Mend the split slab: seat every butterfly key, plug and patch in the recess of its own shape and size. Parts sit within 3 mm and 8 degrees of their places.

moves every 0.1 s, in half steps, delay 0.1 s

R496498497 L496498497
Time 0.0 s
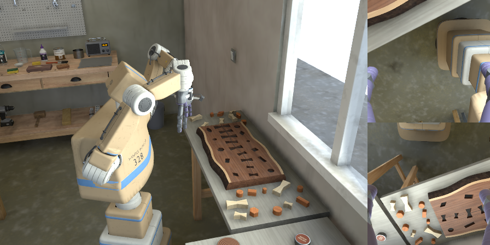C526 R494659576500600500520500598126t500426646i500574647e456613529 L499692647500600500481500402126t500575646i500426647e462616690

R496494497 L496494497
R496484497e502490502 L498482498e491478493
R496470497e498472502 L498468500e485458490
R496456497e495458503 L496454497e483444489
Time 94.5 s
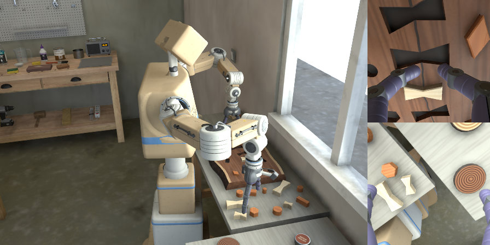C526 R557704502500600500450500413126t500426646i500574647e519623468 L561725683500600500599500511022t500520646i500481646e536631726

L516498610502494500500
L516498610502494498500
L514498609502492498500
L514498609500492498500
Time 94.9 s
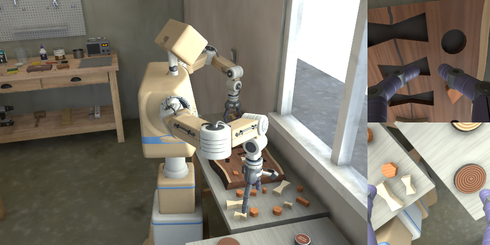C526 R557704502500600500450500413126t500426646i500574647e519622468 L564725705500600500599500516022t500520646i500481646e525631735

L514498609500492500500
L514498609502494500500
L514498607502494500500
L516498608502492498500
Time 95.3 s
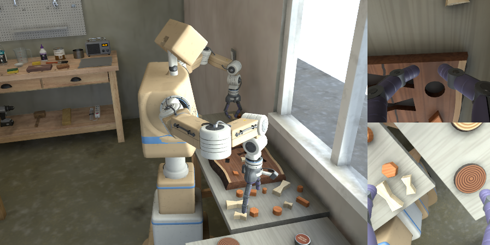C526 R557704502500600500450500413126t500426646i500574647e519622468 L568725728499600499598501521022t500520646i500481646e520632737

L515502605502492498500
L513518589502494498500
L510532568502494498500
L506536541
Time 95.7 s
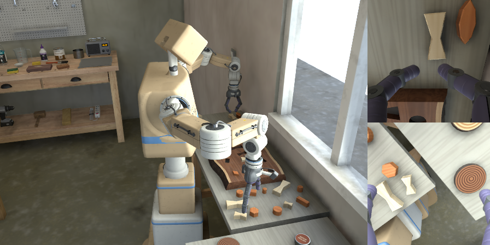C526 R557704503500600500450500413126t500426646i500574647e519622468 L571728748500600499597500526022t500520646i500481646e524635735

L502532525502496500500
L501518508
hold
hold
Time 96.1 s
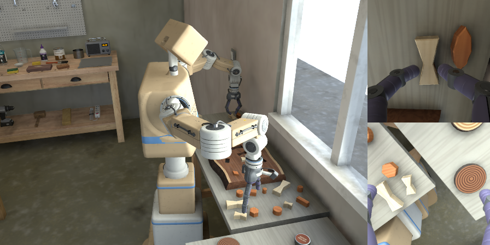C526 R557704503500600500450500413126t500426646i500574647e519622468 L572734753499600499596501528022t500520646i500481646e527638733

hold
hold
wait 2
L497496495
hold
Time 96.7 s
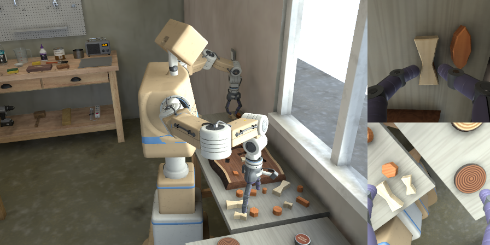C526 R557704503500600500450500413126t500426646i500574647e519622468 L572734752500600500596500528022t500520646i500481646e527638733

hold
hold
L498514498
L496528497500498500500
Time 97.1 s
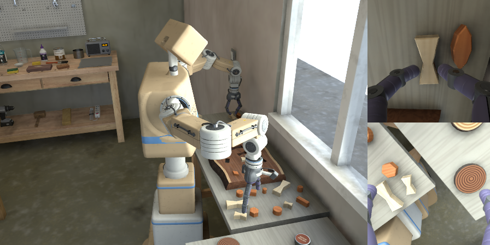C526 R557704503500600500450500413126t500426646i500574647e519622468 L572734752500600500596500528022t500520646i500481646e527638733

L496530497
L496520499
L498508498
L498500498
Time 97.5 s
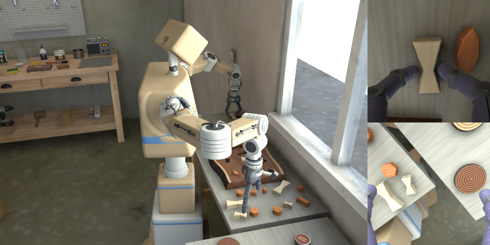C526 R557704503500600500450500413126t500426646i500574647e519622468 L571740752499600500596501529022t500520646i500481646e528642732

hold
hold
Lt500495500i500505500
hold
Lt500495500
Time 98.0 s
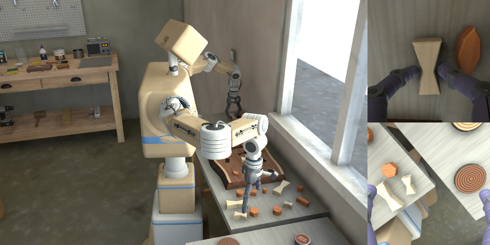C526 R557704503500600500450500413126t500426646i500574647e519622468 L572740752500600500596500529021t500519646i500481646e528642732

Lt500495500i500505500
Lt500499500i500501500
L498494500t500489495i500517493
L496478499500502498500t500479489i500532482
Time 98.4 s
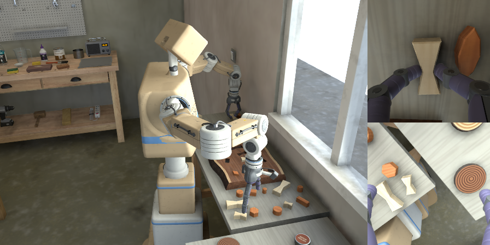C526 R557704502500600500450500413126t500426646i500574647e519622468 L572739752500600500596500529012t500514646i500486647e528641732

L496456497500504498500t500472483i500540473
L496438489500516500500t500472483i500540473
L495432479500528500500t500471483i500541472
L494438461502536500500t500470482i500543469
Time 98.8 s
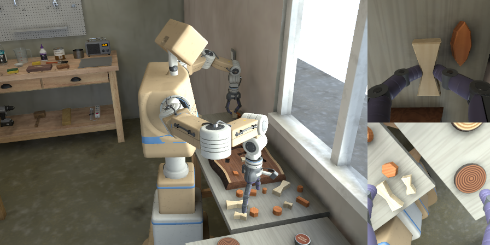C526 R557704503500600500450500413126t500426646i500574647e519622468 L571729750501600500598499519008t500512645i500487646e524635735

L491452440500538500500t500467479i500547464
L490472420500540502500t500465476i500549459
L487486407500540502500
L487494397500540500500i500549460
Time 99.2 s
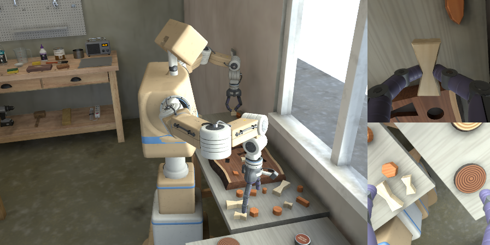C526 R557704503500600500450500413126t500426646i500574647e519622468 L570723736500600501600500491008t500511645i500487646e520631737

L486496393500538500500e513488492
L487498395498538502500
L487498395498540502500
L485498395498540502500
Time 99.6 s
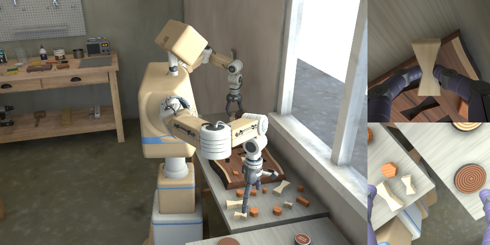C526 R557704502500600500450500413126t500426646i500574647e519622468 L567723714500600501593500464008t500511644i500487646e524630735

L485498395498538500500
L485498395498538500500
L487498395500540500500
L487498397500540502500e560494448
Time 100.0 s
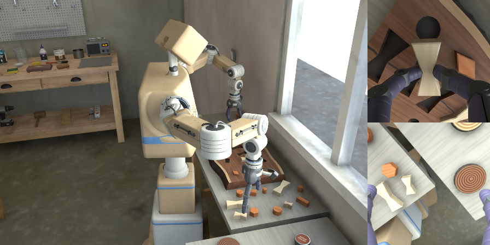C526 R557704502500600500450500413126t500426646i500574647e519622468 L565723693501600501580500440008t500511644i500487646e533629728

L487498397498540502500e559490442
L487496397498538500500
L487496399498538500500
L487498397500538500500
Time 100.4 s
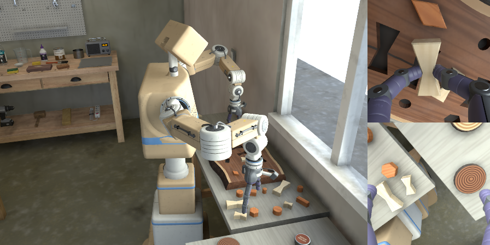C526 R557704502500600500450500413126t500426646i500574647e519623468 L563723672500600501560500420008t500511644i500487646e545628715

L487500399500538500500
L487502411500534500500
L488502430498530500500
L491502448498524500500
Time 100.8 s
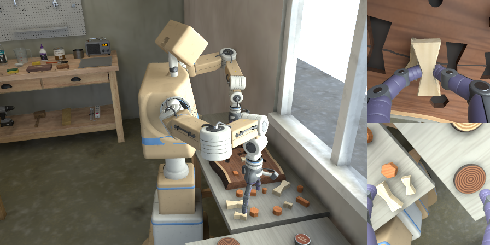C526 R557704502500600500450500413126t500426646i500574647e519623468 L561724653501600501538501408008t500511644i500487646e554629699

L493500465498516500500
L497500481
hold
L498498502
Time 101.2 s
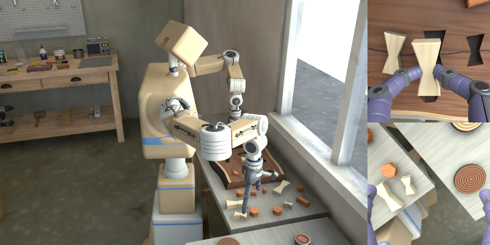C526 R557704502500600500450500413126t500426646i500574647e519623468 L560724648501600500532500405008t500511644i500487646e556630694

hold
L500498500500500500500
L507510493504500503500
L512522486508500503500
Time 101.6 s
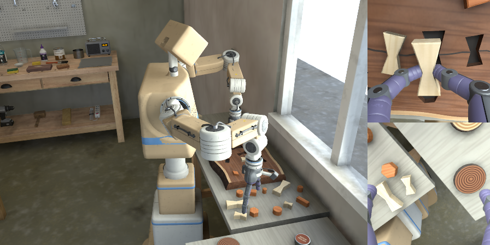C526 R557704502500600500450500413126t500426646i500574647e519623468 L561725647500600501532501405008t500511644i500487646e556630693

L510526489508502501500t500466477i500549459
L503522496
L497518504
L495518503
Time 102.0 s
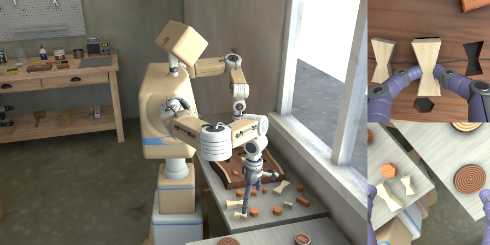C526 R557704502500600500450500413126t500426646i500574647e519623468 L562730646499600505531505405008t500511644i500487646e558633688

L495522503
L495526503
L495522505
L495518505i500549461
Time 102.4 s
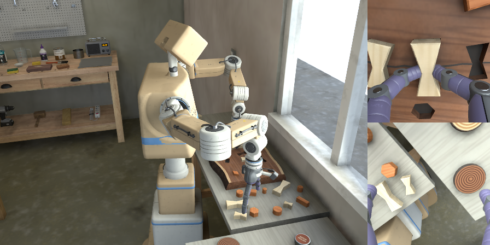C526 R556704502500600500450500413126t500426646i500574647e519623468 L562732646500600505531505405007t500510644i500486645e558635688

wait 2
L497508504t500482491i500530485
L498500502t500501500i500501500
L498498502t500502500i500499500
L498496502i500499500
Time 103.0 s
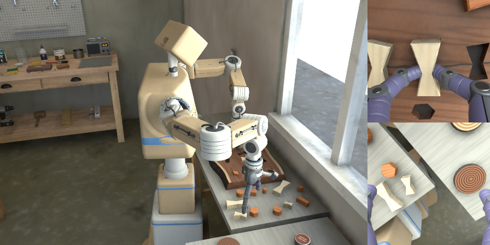C526 R557704502500600500450500413126t500426646i500574647e519623468 L562732646499600505531505405011t500512644i500485646e558635688

L495480503494500499500e496482516
L495464503490500499500
L495470503
Lt500501501i500499500
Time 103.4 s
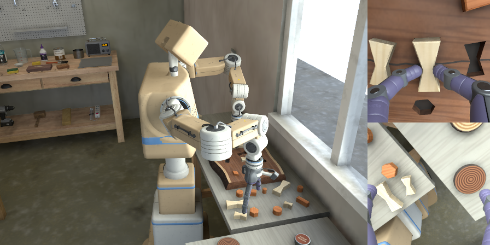C526 R557704502500600500450500413126t500426646i500574647e519622468 L562728646500600501531501405012t500513644i500484646e557632692

L498496502t500503501
Lt500504502
Lt500504501
hold
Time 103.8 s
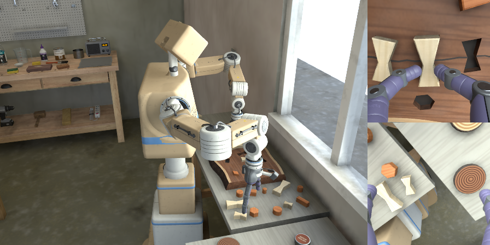C526 R557704502500600500450500413126t500426646i500574647e519623468 L562728646500600500531501405016t500516645i500483646e557631692

L497498504
L497500506i500499500
hold
L497498504
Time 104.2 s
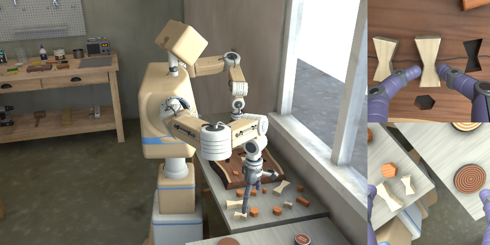C526 R557704502500600500450500413126t500426646i500574647e519622468 L562728646500600500531501405019t500518646i500482646e557632692

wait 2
L498498502498456500500t500496500i500504500
L498498502498412498500
L497498504500390500500t500496500
L498498502500390500500t500496500i500504500
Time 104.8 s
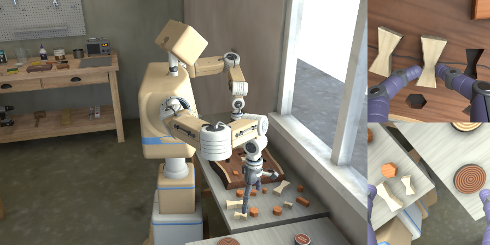C526 R557704502500600500450500413126t500426646i500574647e519622468 L562728646500600500565500424013t500515646i500485646e557634694

L498498502500390500500t500496500i500504500e503494496
L498498502500388500500t500496500i500504500
L498498502500386500500t500496500i500504500
L498502502500396500500t500496500i500504500e500508500
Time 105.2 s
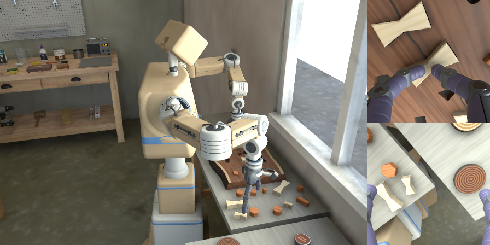C526 R557704502500600500450500413126t500426646i500574647e519622468 L562728646500600500600500492004t500510646i500489646e557634694

L497512504500432500500t500496500i500504500
L495524503t500497500i500504500
L491532505t500498501i500504501
L491536507t500499500i500503499
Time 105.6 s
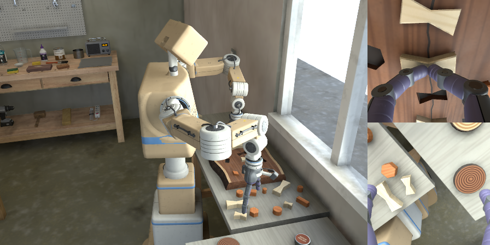C526 R556704502500600500450500413126t500426646i500574647e519622468 L562728646501600500595499531000t500506645i500492646e557635694

L491532507t500494497i500509496
Lt500490495i500515493
hold
Lt500491497
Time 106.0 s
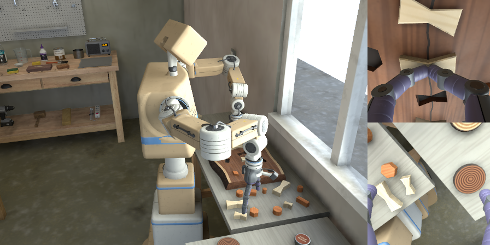C526 R557704502500600500450500413126t500426646i500574647e520622468 L562730646502600500595499532000t500505643i500494644e556636694

L489524504t500492498i500513495
L489504504t500499500i500505498
L491484509t500513502i500489501
L499476522t500523502i500479502
L509474538t500521501i500478502
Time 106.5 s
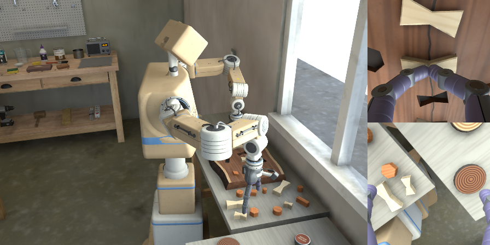C526 R557704502500600500450500413126t500426646i500574647e519622468 L562728647500600500595500531005t500512645i500490645e556634695

L519482563500504500500
L528484583
L535488594500504500500
L536492600500504500500
